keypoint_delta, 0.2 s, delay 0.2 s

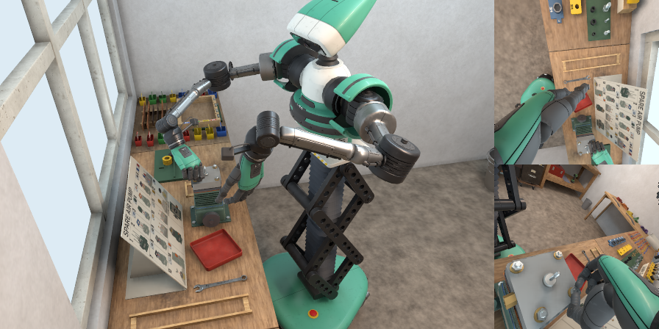R -218 860 1182, 0 100 0, 68 0 -73, 1, tips 18 34 106, 18 57 108, 7 43 64, -10 41 58, -21 40 52. L -82 606 848, -64 41 65, -24 -91 34, 10, tips 69 -88 87, 29 -109 120, 5 -116 127, -18 -110 121, -41 -93 104. Base. Camera 1057, -2 56 83, 100 4 0

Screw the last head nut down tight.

R499500499506501499497501503t501507496i502491494m500501498r500502498l500502498 L500500499501505499499496502t499501500i500500500m500500500r500500500l500500500 B500500500
